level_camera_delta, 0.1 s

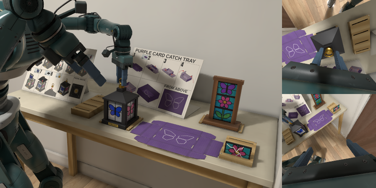R -121 186 631, 50 77 40, 62 1 -79, 110. L -68 360 1119, 0 100 1, -50 -1 87, 37. Base. Camera 1352, 2 35 94, 100 -5 0

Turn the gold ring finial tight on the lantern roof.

R500500500 L500500500500452500500 B500500500
